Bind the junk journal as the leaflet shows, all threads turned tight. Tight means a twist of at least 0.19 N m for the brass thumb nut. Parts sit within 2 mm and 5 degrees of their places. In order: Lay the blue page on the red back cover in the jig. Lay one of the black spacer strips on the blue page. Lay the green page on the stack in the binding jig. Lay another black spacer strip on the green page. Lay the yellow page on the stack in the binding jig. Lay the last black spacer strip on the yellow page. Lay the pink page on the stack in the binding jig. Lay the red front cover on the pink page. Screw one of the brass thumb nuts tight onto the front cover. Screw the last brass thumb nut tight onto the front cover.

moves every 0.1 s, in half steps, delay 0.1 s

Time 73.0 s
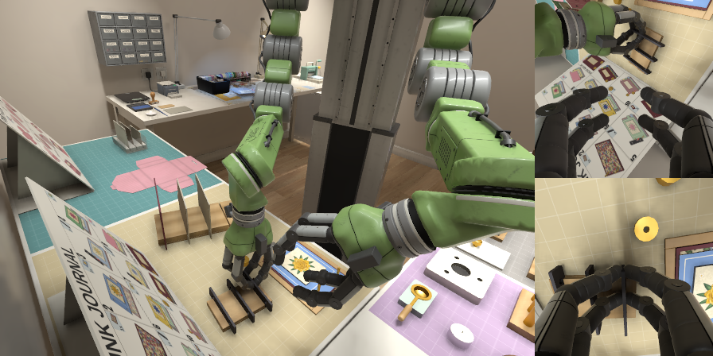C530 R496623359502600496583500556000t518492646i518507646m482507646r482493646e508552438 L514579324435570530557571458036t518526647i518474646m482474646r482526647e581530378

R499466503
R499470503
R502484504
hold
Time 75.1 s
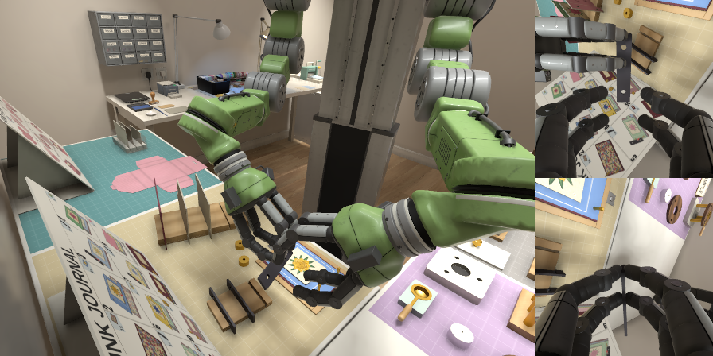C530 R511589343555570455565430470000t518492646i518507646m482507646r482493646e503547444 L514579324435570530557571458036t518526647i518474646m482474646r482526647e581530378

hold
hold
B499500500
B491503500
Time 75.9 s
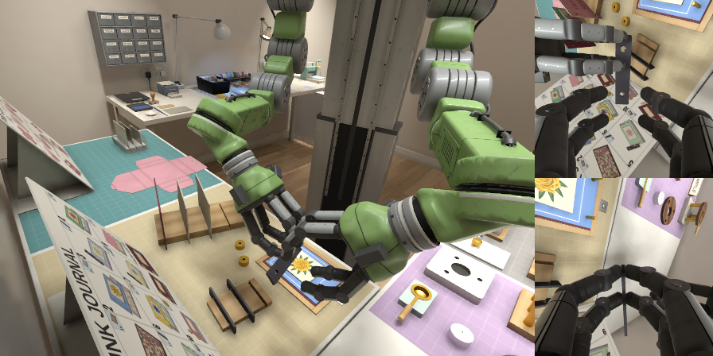C530 R518589350555570454564429470000t518492646i518507646m482507646r482493646e514547456 L521580331436570531557571458036t518526647i518474646m482474646r482526647e592530389

B456513500
B467509500
B483505500
hold
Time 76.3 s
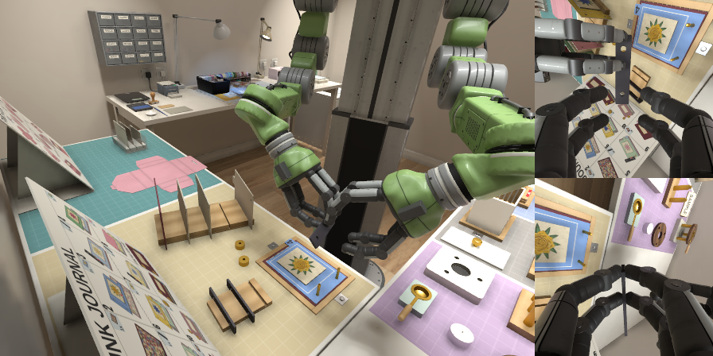C530 R534587365554570453565430470000t518492646i518507646m482507646r482493646e525547465 L538578346435570530556571457036t518526647i518474646m482474646r482526647e603530398

hold
hold
hold
hold
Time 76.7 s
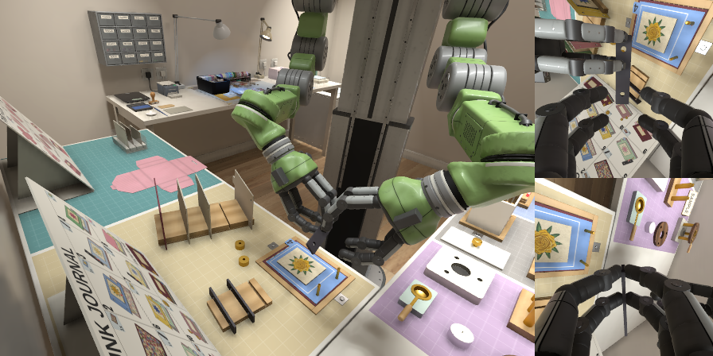C530 R531589362555570454564430469000t518492646i518507646m482507646r482493646e524547465 L534580343436570531557571458036t518526647i518474646m482474646r482526647e603530398

hold
hold
hold
hold
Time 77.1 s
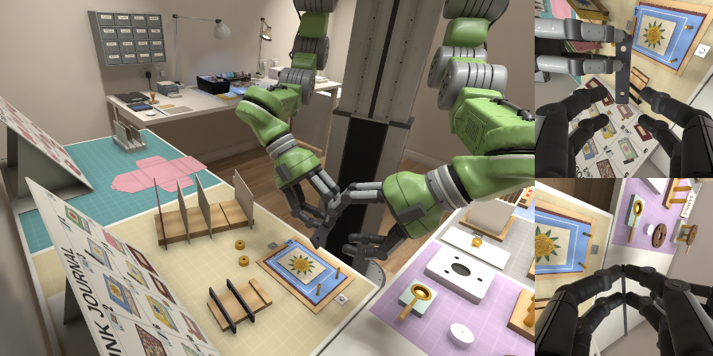C530 R533588364555570454565430470000t518492646i518507646m482507646r482493646e525547465 L536579345435570530557571458036t518526647i518474646m482474646r482526647e603530398

L493506503
R502498504 L491508510
L485514517498498501500
L480520519
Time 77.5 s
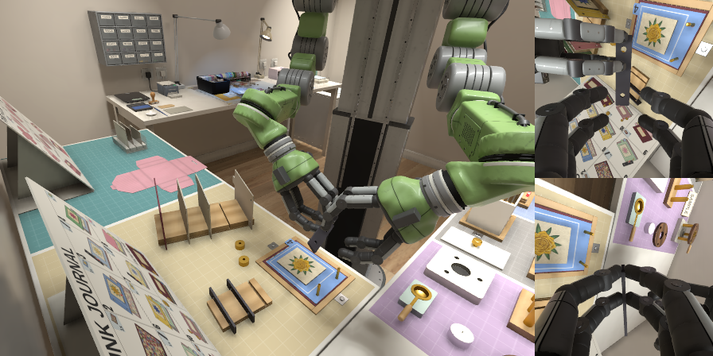C530 R532589363555570454564430470000t518492646i518507646m482507646r482493646e525547465 L534581345436570530557571458036t518526647i518474646m482474646r482526647e602531399

L477524518498500501500
L476524516498500501500
L480520510
L486514508
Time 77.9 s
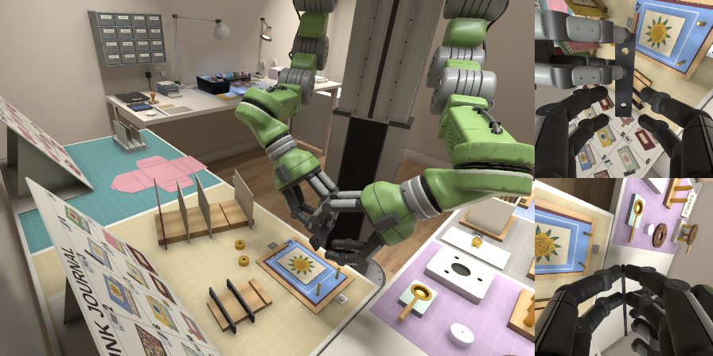C530 R533589363555570454564430470000t518492646i518507646m482507646r482493646e525547465 L529586348435570529557570457036t518526647i518474646m482474646r482526647e601534401

hold
L500500504
hold
Lt500497500i500502500m500502500r500497500
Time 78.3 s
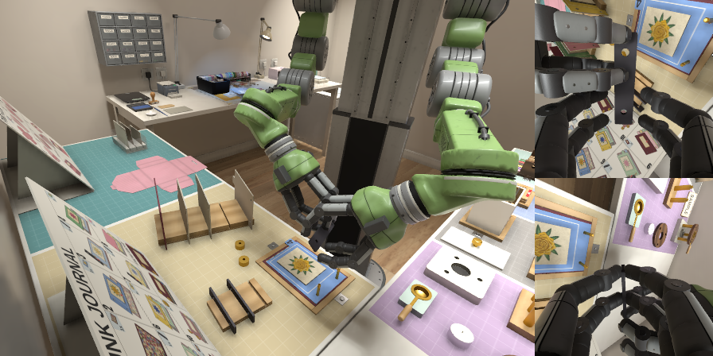C530 R533588363555570454564430470000t518492646i518507646m482507646r482493646e525547465 L528588349435570529557570457036t518526647i518474646m482474646r482526647e600535401

L499498503t500495500i500505500m500504500r500495500
Lt500495500m500504500r500495500
Lt500495500i500505500m500504500r500495500
Lt500495500i500505500m500504500r500495500
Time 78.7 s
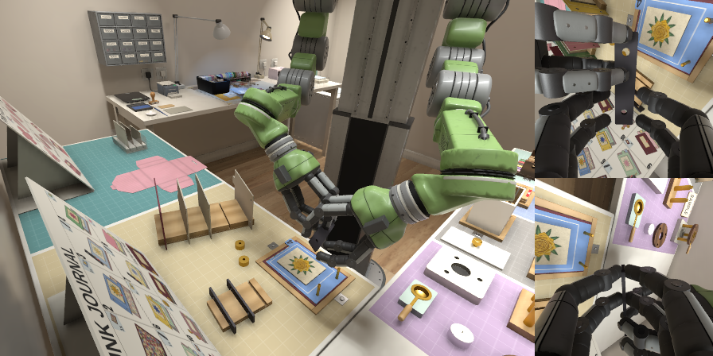C530 R533589363555570454564430470000t518492646i518507646m482507646r482493646e525547465 L528588349435570529557570457026t518521647i518478646m482478646r482521647e600535401

Lt500495500i500504500m500504500r500495500
Lt500499500i500505500m500504500r500495500
Li500500501m500504500r500495500
Lt500496499i500503499m500502499r500497499
Lt500492498i500508497m500507498r500492497
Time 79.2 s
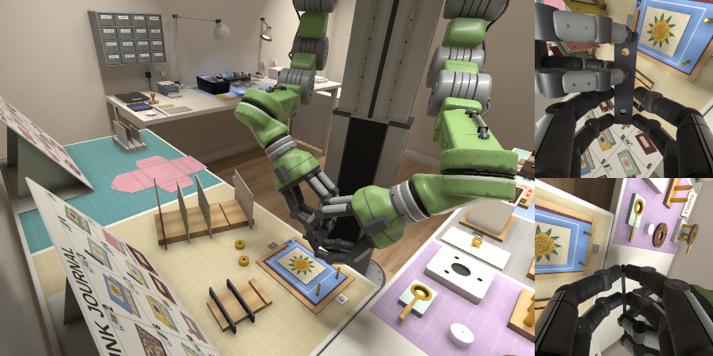C530 R533588363555570454564430470000t518492646i518507646m482507646r482493646e525547465 L528588349435570529557570457017t518516647i518483646m482482646r482516647e600535401

Lt500490496i500512495m500510496r500489495
Lt500492497i500511496m500511496
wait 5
Rt500513494i500483492m500482491
hold
hold
hold
Rt500509495i500487493m500486493r500514493
Rt500503498i500495498m500495498r500505498
Rt500499500i500501500m500501500r500499500
Rt500499500i500501500m500501500r500499500
Rt500499500i500502500m500501500r500498500
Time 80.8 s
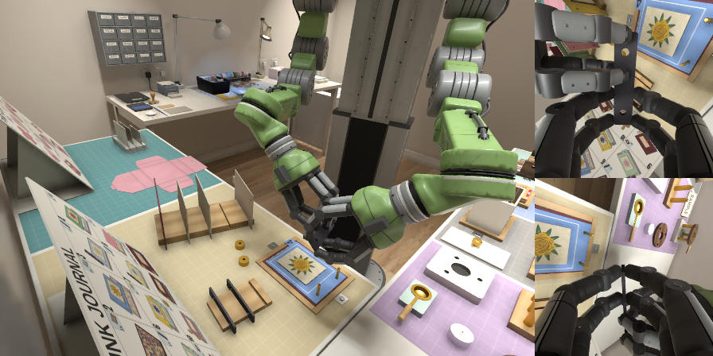C530 R533588363555570454564430470003t518490646i518509646m482510647r482491647e525547465 L528588349435570529557570457017t518516647i518483646m482482646r482516646e600535401

Rt500498500i500502500m500502500r500498500
Rt500494500i500506500m500506500r500493500
Rt500493500i500507500m500507500r500493500
Rt500495500
hold
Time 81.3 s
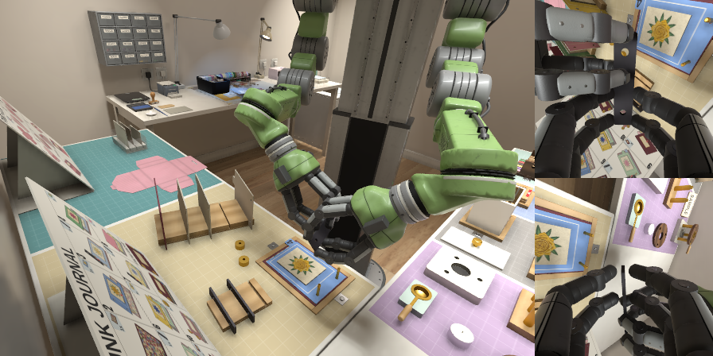C530 R533589363555570454564430470016t518483646i518515646m482516647r482484647e525547465 L528588349435570529557570457017t518516647i518483646m482482646r482516646e600535401

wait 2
R499496503
R498496505
R496494506 L501500502
R491486510 L503502501
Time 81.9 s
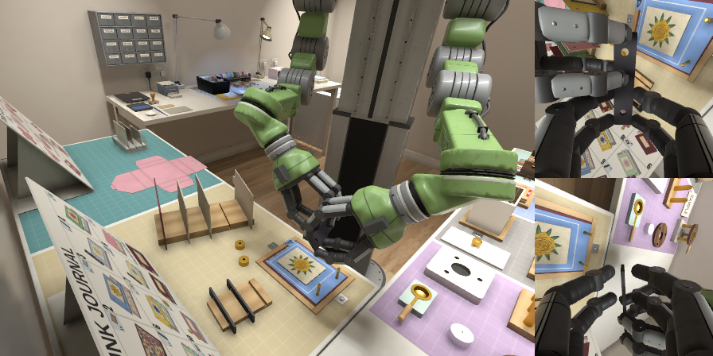C530 R532588364555570454564430470018t518483646i518517646m482517647r482483647e525547465 L528588349435570529557570457017t518516647i518483646m482482646r482516646e600535401

R482476518 L504504498
R465470530502496504500 L509510496498502496500
R445470540502490510500 L512518493496504491500
R425480550503482518500 L510530494490508480500
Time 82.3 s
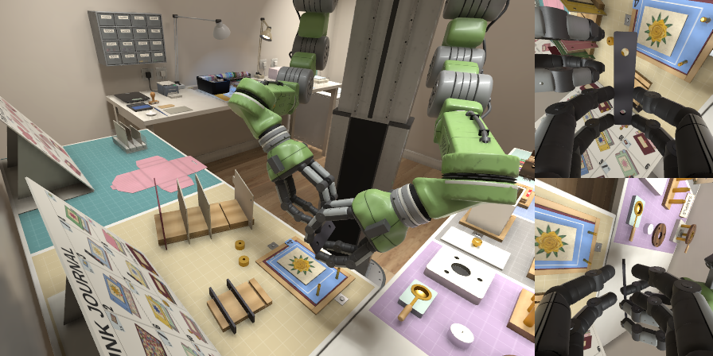C530 R525582369554572456568432472018t518483646i518517646m482517647r482483647e523545467 L530591348438572529558568456017t518516647i518483646m482482646r482516646e600534399

R409492557505476524500 L510538498483512470500
R400502561508472529500 L509544505479516459500
R397508564507468532500 L507548512475518454500
R395510565507466534500 L507548517469518452500
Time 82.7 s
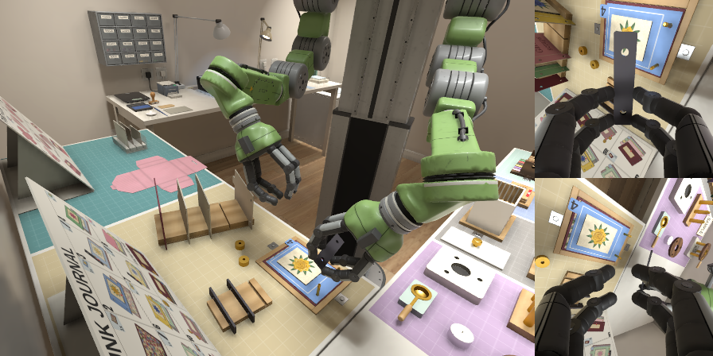C530 R507583380547582467582446482018t518483646i518517646m482517647r482483647e516542467 L532599347459588525567548443017t518516647i518483646m482482646r482516646e594534400

R396512567507466534500 L507548523470518454500
R395510565507466534500 L505546528470516458500
R397512564507466534500 L501544530473512466500
R397510566509468533500 L499542524480506478500
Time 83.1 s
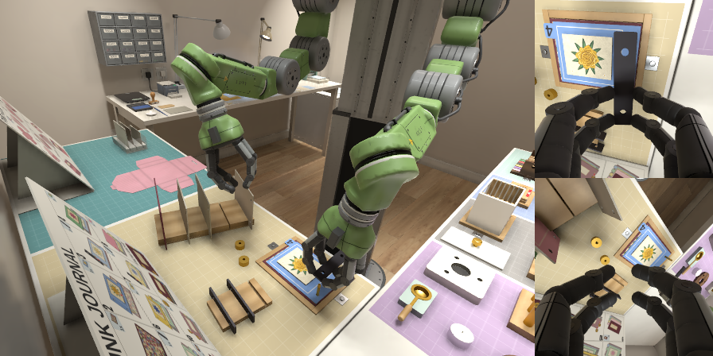C530 R483585394532593481595468502018t518483646i518517646m482517647r482483647e510540467 L534610352491599507568511428017t518516647i518483646m482482646r482516646e587538408

R397508566510468535500 L500536515488504487500
R397506566512466534500 L501524508
R404504566513466531500 L502512504
R418506558513472527500
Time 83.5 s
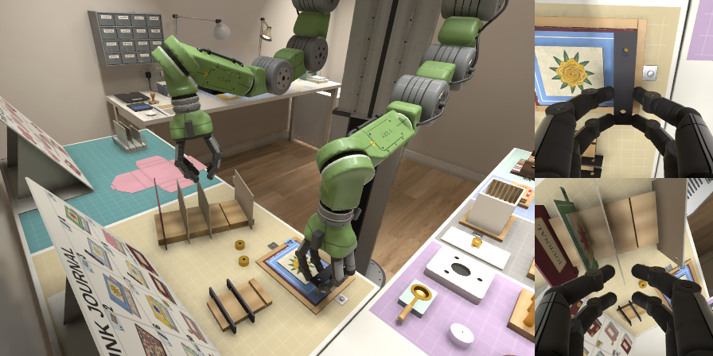C530 R461588408513599493596489524018t518483646i518517646m482517647r482483647e505541468 L533617354500600500567500426017t518516647i518483646m482482646r482516646e585540410

R435510548511478521500
R459512532506486515500
R481512517503492507500
R496506506
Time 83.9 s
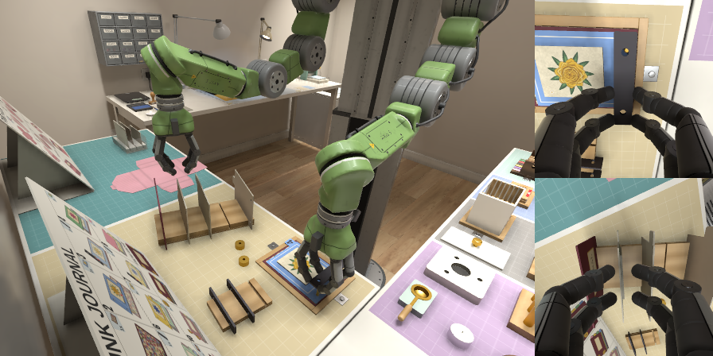C530 R448590417501600500593499537018t518483646i518517646m482517647r482483647e503544469 L533618354500600500567500426017t518516647i518483646m482482646r482516646e585540410

hold
hold
hold
hold
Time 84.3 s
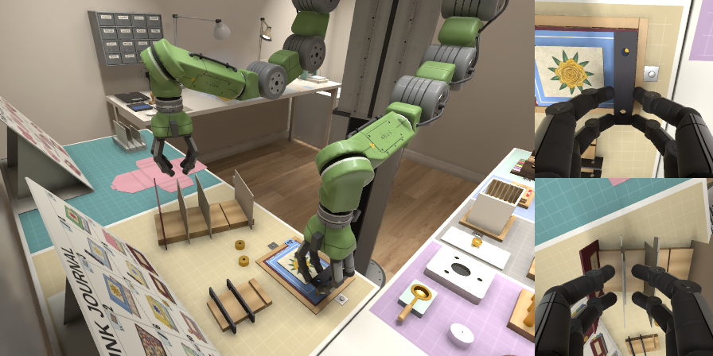C530 R448591417501600500593499538018t518483646i518517646m482517647r482483647e503544469 L533618354500600500567500426017t518516647i518483646m482482646r482516646e585540410

L504498500
R504498500
hold
hold
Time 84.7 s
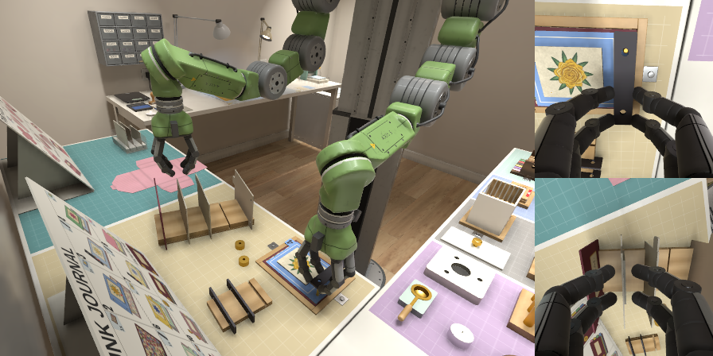C530 R448591417500600500593499538018t518483646i518517646m482517647r482483647e503544469 L534618354500600500567500426017t518516647i518483646m482482646r482516646e586540410

hold
R501504502 L503498503
R501510502
R499518503 L504500500
R500526504499500503500 L504500500500498500500
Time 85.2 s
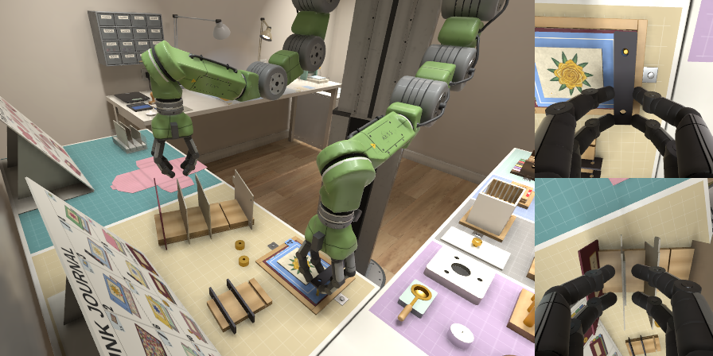C530 R448593417501600500593499538018t518483646i518517646m482517647r482483647e503545469 L534618354500600500567500426017t518516647i518483646m482482646r482516646e586540410

R499530503 L504504500
R501530502 L503506501
R501528502 L503508501i500511495r500491497
R502526504 L503510501
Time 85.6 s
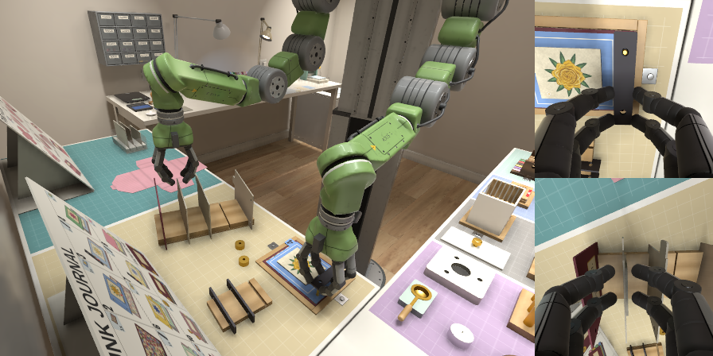C530 R447599418500600500593500538018t518483646i518517646m482517647r482483647e504548470 L534619354500600500568500426017t518516647i518483646m482482646r482516646e586540410

R503520503 L503512501
R503510501 L503512501
R503504501 L503508501
L501504502
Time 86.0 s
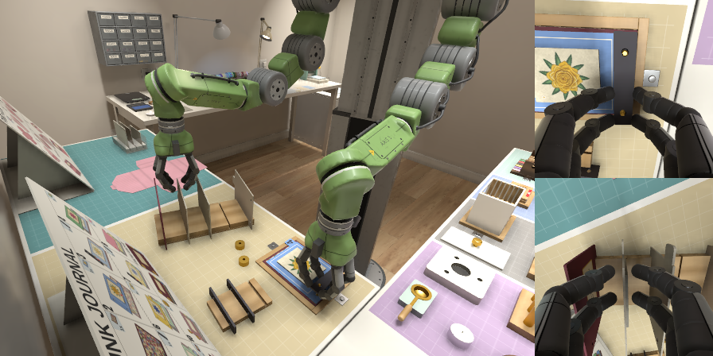C530 R447603418500600500593500538018t518483646i518517646m482517647r482483647e504549470 L534622354500600500568500426017t518516647i518483646m482483646r482516646e585541409

hold
hold
hold
Rt500504501i500495500m500495500r500505500 L503502501
L503506501t500494498i500508498m500508498r500493498
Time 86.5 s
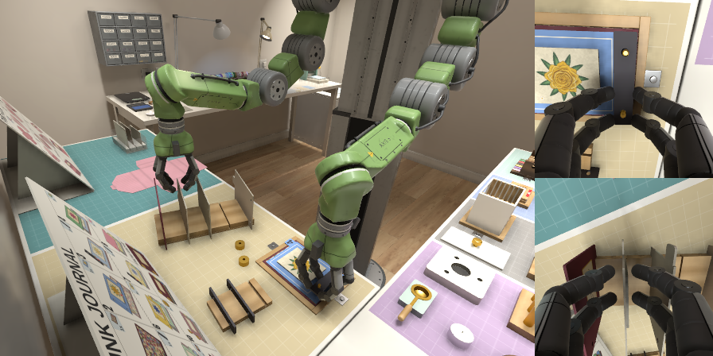C530 R447603418499600500593501538017t518483646i518516646m482517647r482483647e504549470 L534622354500600500568500426017t518516647i518483646m482483646r482516646e585541409

Rt500504500i500495500m500495500r500505500 L503508501t500498499i500503499m500503499r500498499
Rt500506500i500495500m500495500r500505500 L503510501t500501500i500499500m500499500r500501500
Rt500506500i500495500m500495500r500505500 L503508501t500501500i500499500m500499500r500501500
Rt500505500i500495500m500495500r500505500 L503504501t500502500i500498500m500498500r500501500
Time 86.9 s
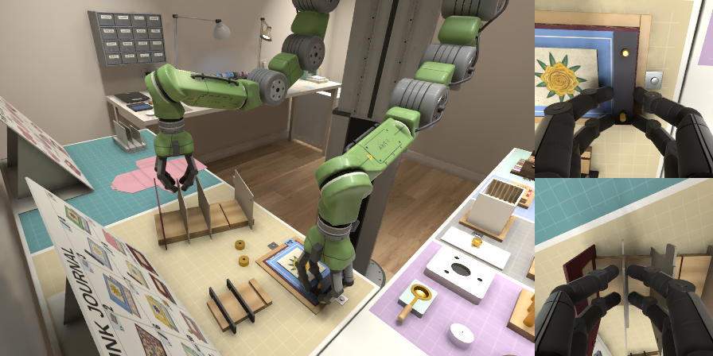C530 R447603418499600500593501538004t518490647i518510647m482511647r482490647e504549470 L534625354500600500568500426020t518517647i518481646m482481646r482518647e585541409

Rt500505500i500495500m500494500r500505500 Lt500502500i500498500m500498500r500502500
Rt500504498i500495498m500495498r500505498 Lt500506500i500495500m500494500r500506500
Rt500509495i500488493m500488493r500512493 Lt500506500i500495500r500507500
Rt500513492i500481489m500481489r500518489 Li500497500m500497500r500505500
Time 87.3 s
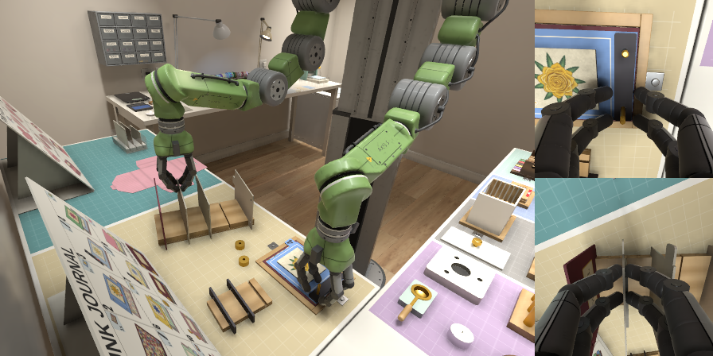C530 R447603418499600500593501538000t518493647i518508647m482508647r482493647e504549470 L534625354500600500568500426028t518522647i518478646m482477646r482521647e585542409

Rt500513493r500518490 L503496501m500499500
R503494501 L503492501i500499500
R503486501 L503484501
R502478499 L503474503t500503500i500497500m500497500r500502500
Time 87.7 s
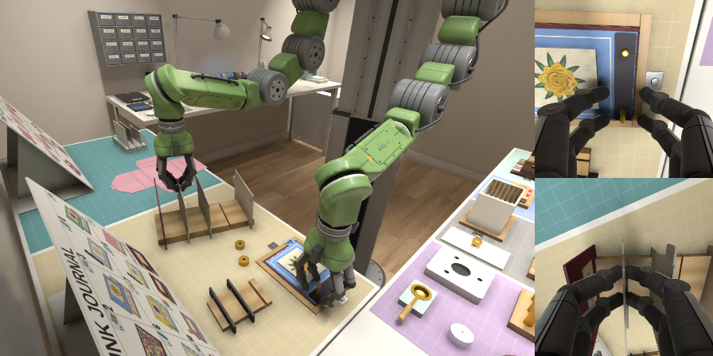C530 R447603418499600500593501538000t518494646i518507646m482507646r482494646e504549470 L534624354500600500568500426033t518525647i518475646m482475646r482525647e585541409

R507468495 L506458504501500502500t500508500i500492500m500492500r500508500
R512460487497502497500 L509444505502498506500t500513500i500487500m500487500r500513500
R522458463491506495500e492486482 L518438506507496512500t500516500i500484500m500484500r500517500
R533458439488512492500 L523436510511494517500t500517500i500482500m500482500r500518500
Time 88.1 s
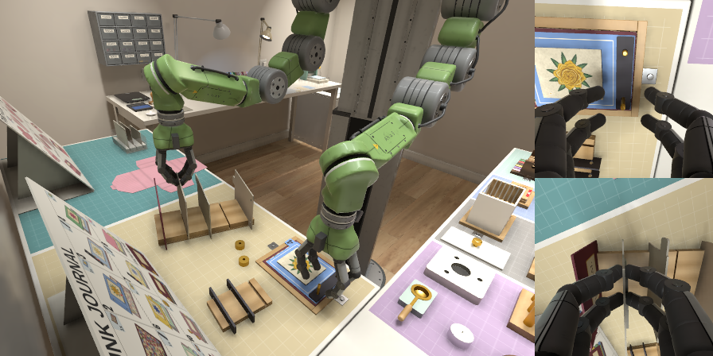C530 R448596415501600498593500537000t518494646i518507646m482507646r482494646e504546468 L535614354497600501568503427053t518535647i518466646m482466647r482534647e589540411

R546464416482516488500 L529438512513494521500t500517500i500482500m500481500r500518500
R552470401479516485500 L529442512515494522500t500517500i500482500m500481500r500518500
R560478399478518483500 L531444513516492524500t500517500i500482500m500482500r500518500
R567482405476520479500 L531444513516492524500t500514500i500485500m500486500r500515500
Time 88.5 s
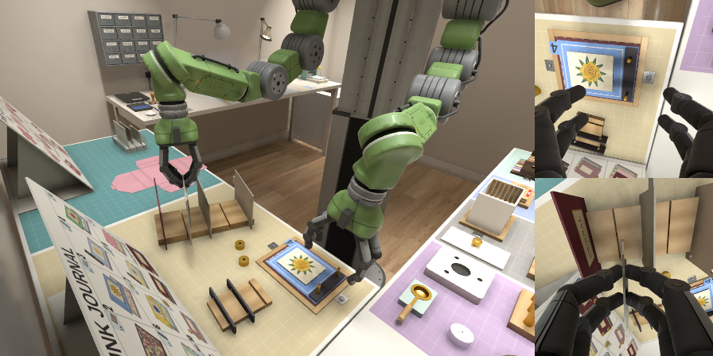C530 R458589396509598485596495526000t518494646i518507646m482507646r482494646e504542462 L540601357481598510570520431098t518558647i518443647m482443647r482557648e598539415

R581484428479522476500 L532446515516492524500t500508499r500509499
R596486454487522473500 L533450517516492524500
R611490485493522468500 L532454519514492524500
R617492510499524466500 L529458518514494523500
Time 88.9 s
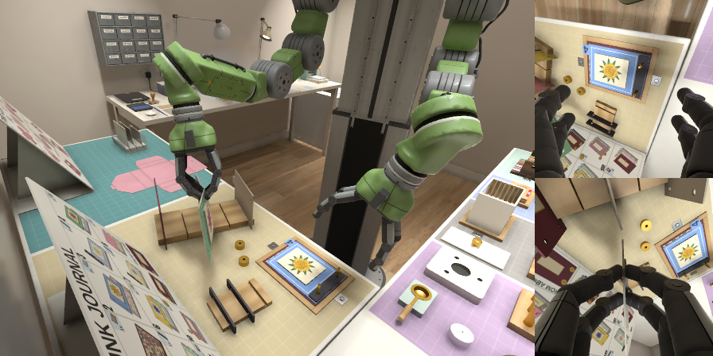C530 R477586382522593471597480512000t518494646i518507646m482507646r482494646e509543462 L546590360463591518569540439121t518568647i518431647m482432647r482568647e606537418

R620492524502524467500 L527464519515494522500
R622494530503524466500 L524468521515492522500
R622496530505524465500 L517472521515492520500
R622498530505524465500 L514476523512494519500
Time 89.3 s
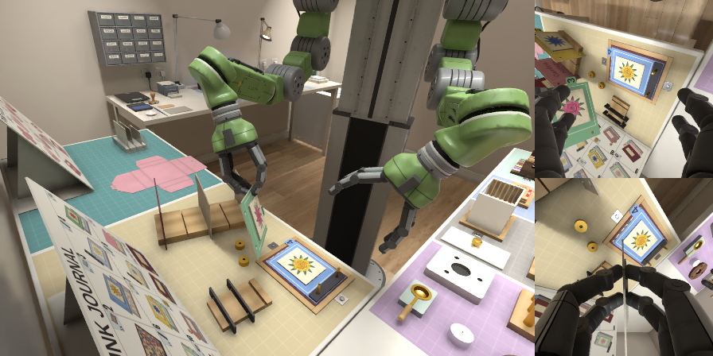C530 R503585386538586467590458494000t518494646i518507646m482507646r482494646e520547472 L551582364448582524564557448121t518568646i518431647m482432647r482569647e612536422

R621498532503524466500e549526560 L512482523514494518500
R620498533503524466500 L508488525513496516500
R612498530504522468500 L498498522509498511500
R598500527504520472500 L491508519506500504500
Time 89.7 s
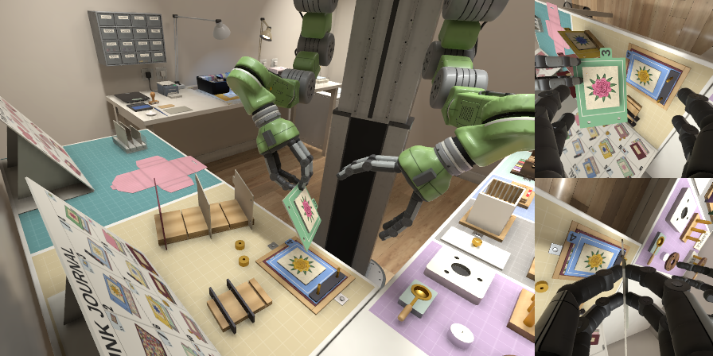C530 R529584392551577461575438477000t518494646i518507646m482507646r482494646e531552486 L553579369437572529558569456121t518568646i518431647m482432647r482569647e615536425

R570500519501514480500 L488512513503500501500
R542500513499508487500 L490510506
R518500508 L493506503
R505500502501500497500
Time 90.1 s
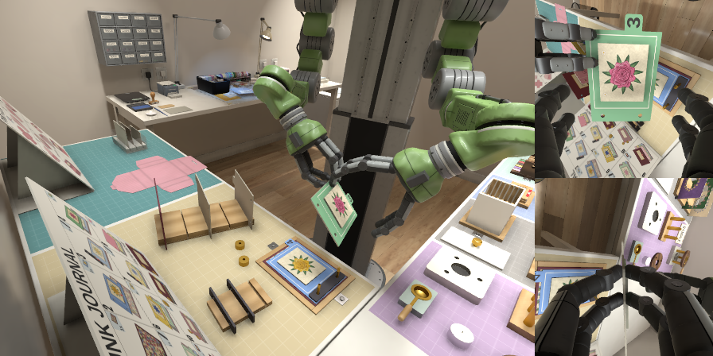C530 R542584395556571457565430469000t518494646i518507646m482507646r482494646e535553493 L550581371436571530557570457121t518568646i518431647m482432647r482569647e614537425

hold
hold
R500498504
hold
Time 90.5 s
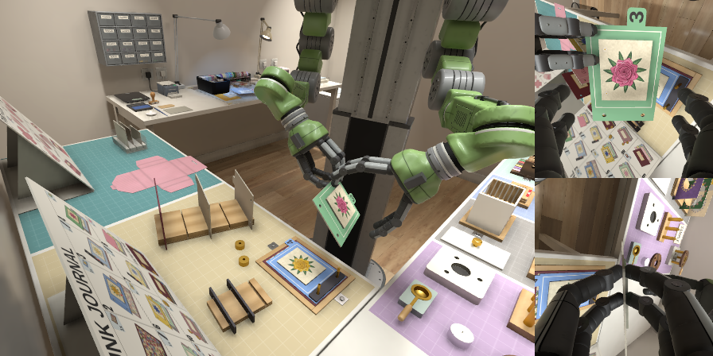C530 R543584395557571458564430469000t518494646i518507646m482507646r482494646e534553493 L550581371436571530557570457121t518568646i518431647m482432647r482569647e614537426

hold
L500500504
hold
hold
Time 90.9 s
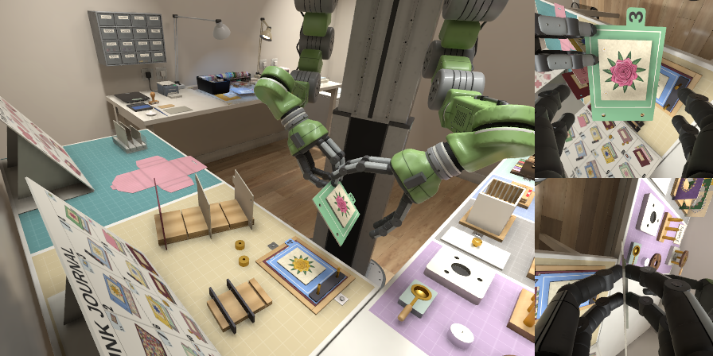C530 R542584395557571458564430469000t518494646i518507646m482507646r482494646e534553493 L550581371436571530557570457121t518568646i518431647m482432647r482569647e614537426

hold
B503499500
B512497500
Rt500512494r500516492 B525493501
B537490501
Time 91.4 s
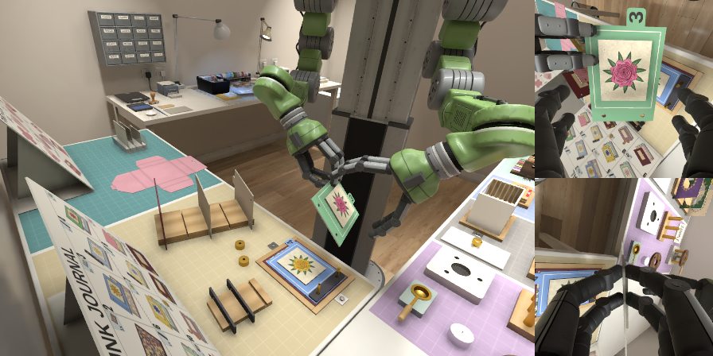C530 R540583392556571457565430470000t518494646i518507646m482507646r482494646e531553489 L548580369436571530557570457121t518568646i518431647m482432647r482569647e610537422

B544488501
B546487501
B542488502
B533491501
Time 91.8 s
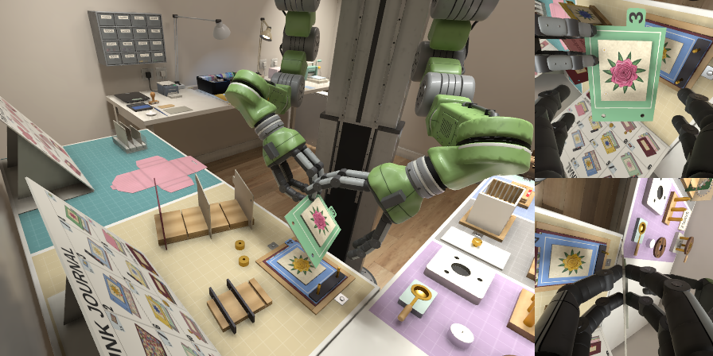C530 R524584376557571458564430469000t518494646i518507646m482507646r482494646e516553475 L532582353436571530558570458121t518568646i518431647m482432647r482569647e596537409

L509492511 B520495500
hold
hold
hold
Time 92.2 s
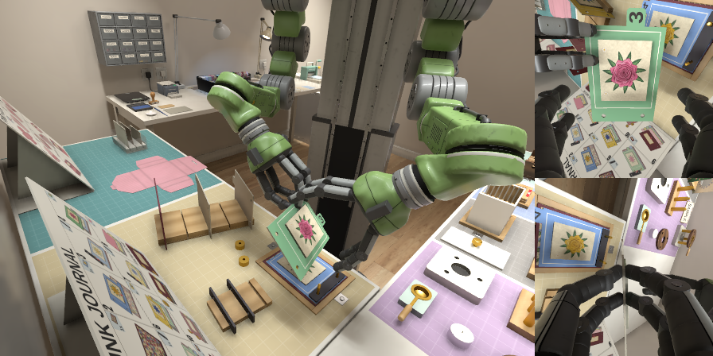C530 R521583374557571458564430470000t518494646i518507646m482507646r482494646e513553472 L529581351436571530557570457121t518568646i518431647m482432647r482569647e593537406

hold
hold
hold
hold
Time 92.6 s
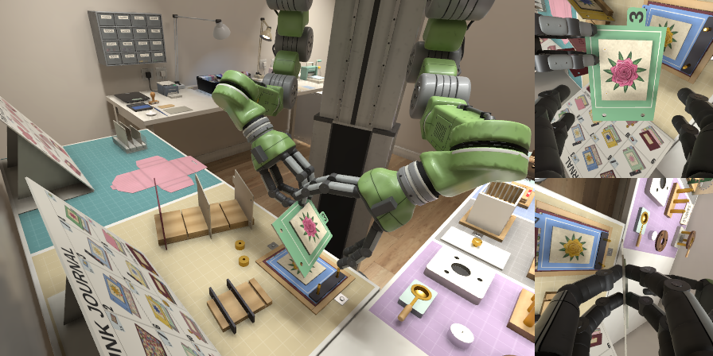C530 R521584374557571458564430469000t518494646i518507646m482507646r482494646e513553472 L529581350436571530558570458121t518568646i518431647m482432647r482569647e593537405

hold
hold
hold
L495504504
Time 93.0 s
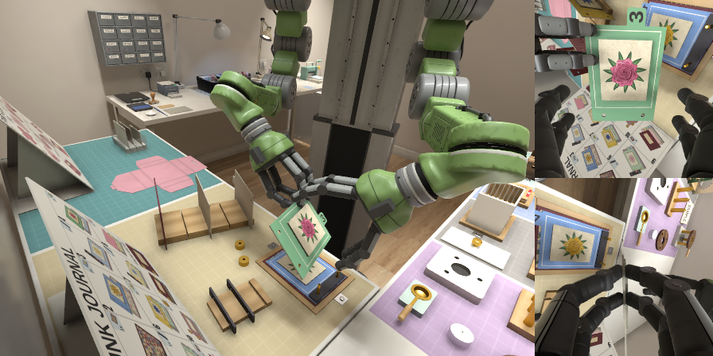C530 R521583374557571458565430470000t518494646i518507646m482507646r482494646e513553472 L529581351436571530557570457121t518568646i518431647m482432647r482569647e593537405

L489512505501500502500
L481522508503502503500
L477526512503502503500
L476528514502500504500
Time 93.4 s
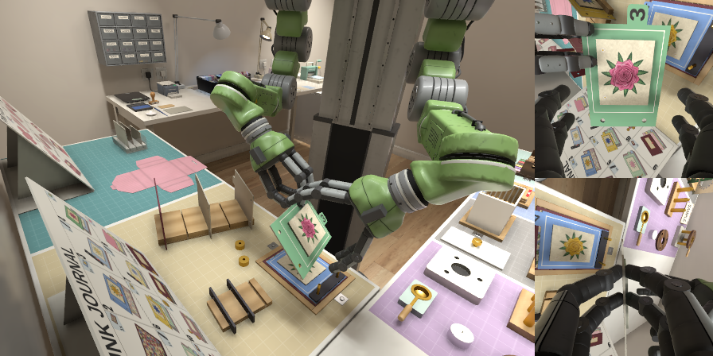C530 R521584374557571458564430469000t518494646i518507646m482507646r482494646e513553472 L525585352435569532556572458121t518568646i518431647m482432647r482569647e592539405

L478526515
L483518511501500502500
L487512510
hold
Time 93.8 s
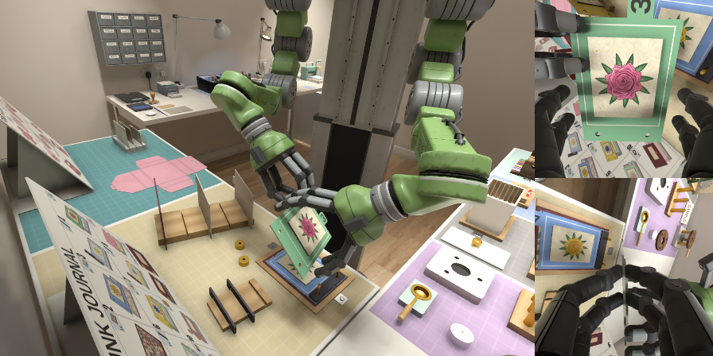C530 R521584374557571458564430470000t518494646i518507646m482507646r482494646e513553472 L521590354434568532555573459121t518568646i518431647m482432647r482569647e591541405

L499502503
hold
L501498502t500492500i500505500m500504500r500495500
hold
L499500503i500504500m500504500r500495500
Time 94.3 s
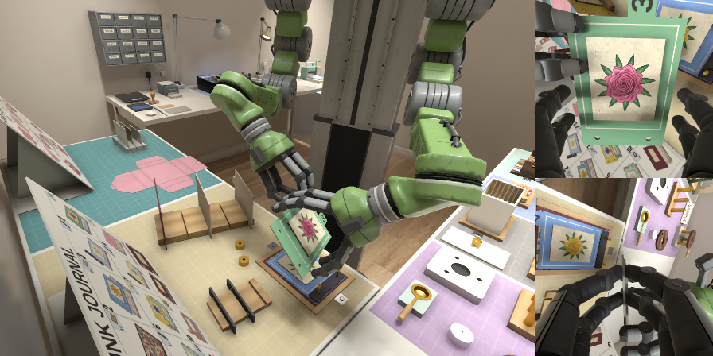C530 R521584374557571458564430470000t518494646i518507646m482507646r482494646e513553472 L521590354434568532555573459114t518564646i518434647m482434647r482566647e591542405

Lt500499500i500504500m500504500r500495500
Lt500504501i500504500r500495500
Li500504500m500504500r500495500
Lt500503500i500499500m500504500r500501500
Lt500498500i500502500m500501500r500498500
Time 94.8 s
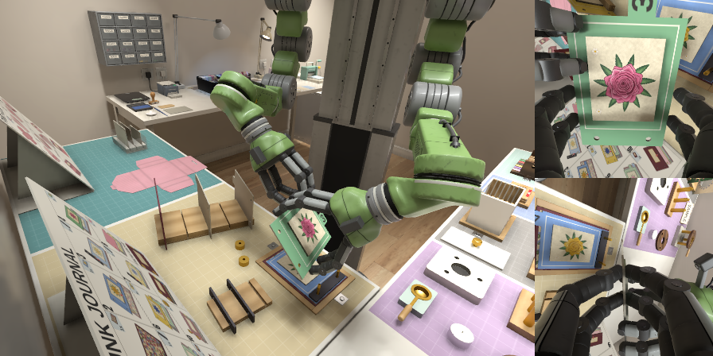C530 R521584374557571458564430470000t518494646i518507646m482507646r482494646e513553472 L521590354434568532555573459110t518565647i518439647m482439647r482561646e591542405

Lt500493500i500508501m500506501r500491501
Li500509501m500507501r500490501
hold
Lt500497501
Lr500491502
hold
hold
Lr500491501
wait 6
L500498500
hold
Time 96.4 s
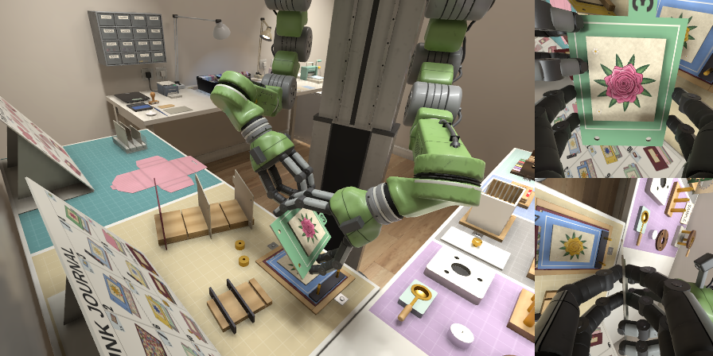C530 R521584374557571458565430470000t518494646i518507646m482507646r482494646e513553472 L521590354434568532555573459104t518561647i518440647m482440647r482560647e591542405

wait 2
Rt500506497i500490495m500490495r500508496
Rt500501500i500499500m500499500r500501500
Rt500499500i500501500m500501500r500499500
Rt500499500i500502500m500501500r500499500
Rt500498499i500502499m500502499r500498499
Rt500498500i500502500m500502500r500498500
Rt500493500i500506500m500507500r500493500
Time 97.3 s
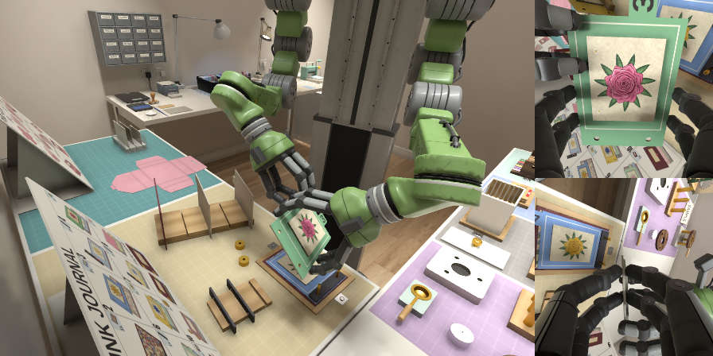C530 R521584374557571458564430470003t518490646i518510646m482510646r482491646e513553472 L521590354434568532555573459104t518561647i518440647m482440647r482560647e591542405

Ri500506501
Rt500495500
Ri500503500
Rr500498501
Ri500501500
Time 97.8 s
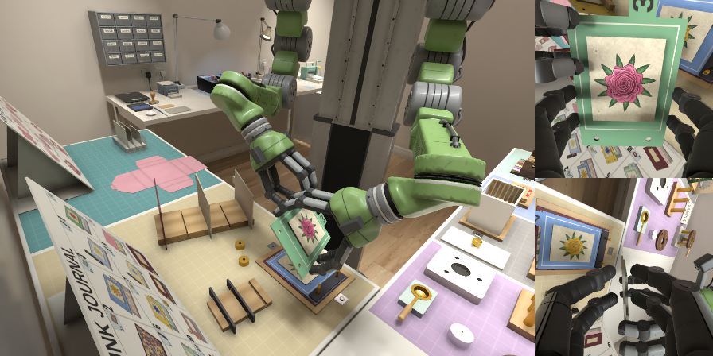C530 R521584374557571458564430470017t518484646i518516646m482516646r482484647e513553472 L521590354434568532555573459104t518561647i518440647m482440647r482560647e591542405

R499498503
R497496503
R492490507 L503500501
R486480512 L504502498
R480472519 L506506500499498498500
